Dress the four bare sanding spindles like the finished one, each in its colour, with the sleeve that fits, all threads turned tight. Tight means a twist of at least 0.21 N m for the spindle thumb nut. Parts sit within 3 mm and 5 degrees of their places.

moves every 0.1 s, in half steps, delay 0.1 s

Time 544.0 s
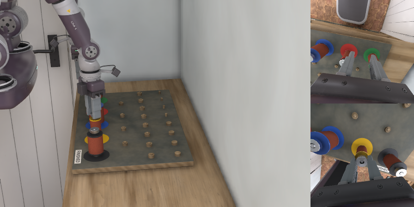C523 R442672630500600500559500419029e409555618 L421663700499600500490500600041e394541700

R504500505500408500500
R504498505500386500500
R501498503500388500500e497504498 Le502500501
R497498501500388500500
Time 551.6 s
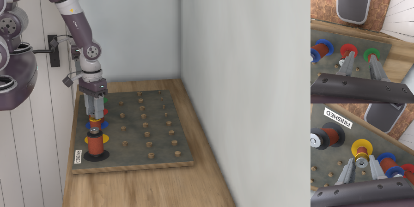C523 R443673631500600500424500565039e412554620 L421663700500600500490500600041e394541700

R498500499500388500500
R498498499500386500500
R498498499500386500500
R498498499500386500500
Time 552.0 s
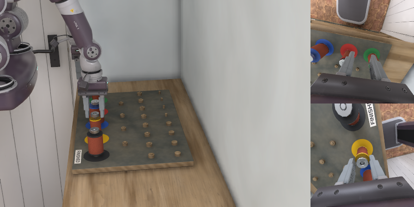C523 R443673631500600500401500489039e412554620 L421663700499600500490500600041e394541700

R497498501500388500500e494504499 Le502500501
R497498501500388500500
R498498499500386500500
R498498499503386499500
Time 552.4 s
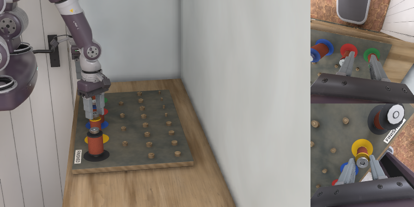C523 R443673631500600500440500420039e411554620 L421663700500600500490500600041e394541700

R498500499503404499481
R498500499500484500500
R499498502498568499500
R499498502500612500500
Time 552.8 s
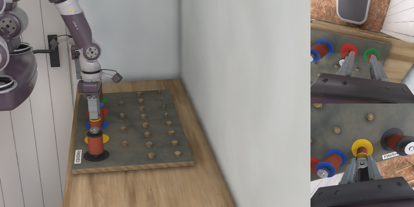C523 R443673630500600500491500400029e411554619 L421663700500600500490500600041e394541700

R499498502500622500500
R500498500500622500500
R500498500500620500500
R500498500500622500500
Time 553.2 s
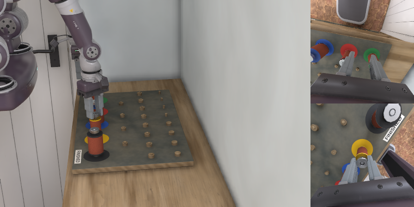C523 R443673630500600500420501439028e412554619 L421663700500600500490500600041e394541700

R498498499500622500500
R498498499500624500500
R497498501500622500500
R497498501500624500500
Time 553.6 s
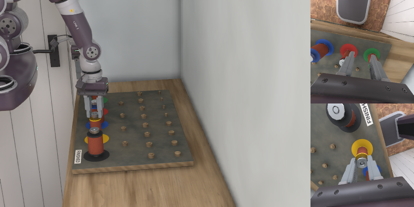C523 R443673630500600501403500522028e412554619 L421663700499600500490500600041e394541700

R497498501500622500500
R497498501500622500500
R497498501500622500500
R497498501500622500500
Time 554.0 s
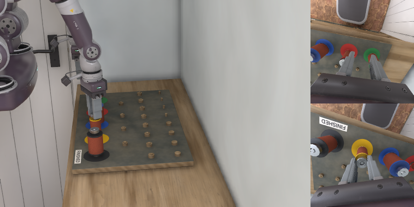C523 R443673630501600500456500590028e412554620 L421663700499600500490500600041e394541700

R497498501500622500500
R497498501500622500500
R497498501500622500500
R497498501500622500500
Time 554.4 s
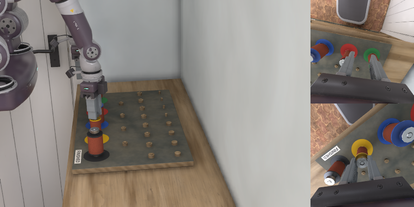C523 R443673630501600500541499591028e412554620 L421663700499600500490500600041e394541700

R497498501500622500500
R496498502500622500500
R498498503500624500500
R498498503500622500500
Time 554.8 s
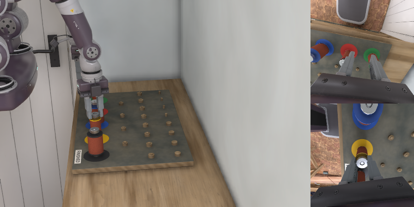C523 R443673630501600500596499527028e412554620 L421663700499600500490500600041e394541700

R499498502500620500500
R499498502500622500500
R499498502500614500500
R499498502500574500500
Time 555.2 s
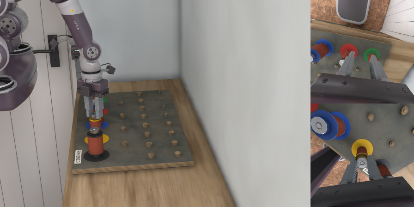C523 R443673630500600500582500443028e412554620 L421663700500600500490500600041e394541700

R499498502501530498500
hold
hold
R499498502500454500511
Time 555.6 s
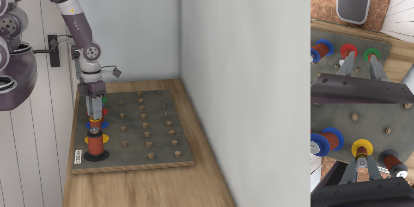C523 R443673630500600500559500419028e412554620 L421663700500600500490500600041e394541700

R499498502500408500500
R499498502500386500500
R497500501500386500500
R498500499500386500500
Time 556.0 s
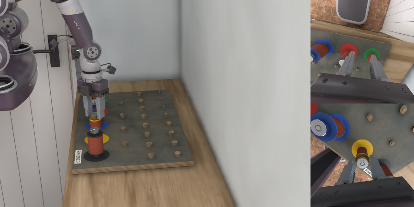C523 R443673631500600500591500459039e413554620 L421663700499600500490500600041e394541700

R498498499502388501500
R498498499502388501500
R498498499500386500500
R498498499500386500500
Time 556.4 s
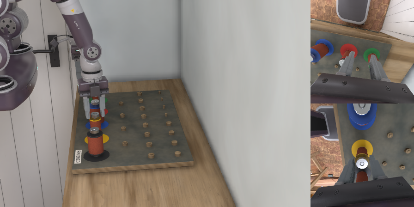C523 R443673631500600500593500538039e413554620 L421663700500600500490500600041e394541700

R497498501500386500500
R497500501500388500500
R498500499500386500500
R498498499500386500500
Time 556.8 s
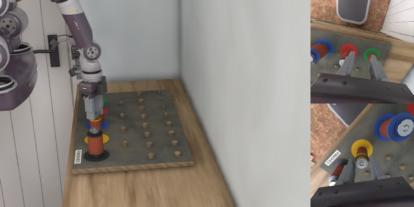C523 R443673631500600500536500593039e413554620 L421663700500600500490500600041e394541700

R498498499500388500500
R498498499500388500500
R498498499500386500500
R497498501500386500500
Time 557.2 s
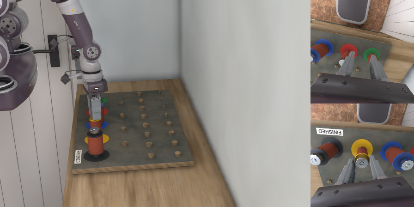C523 R443673630501600500456500590039e413554620 L421663700500600500490500600041e394541700

R497498501500386500500
R498498499500386500500
R498500499500386500500
R498500499500388500500
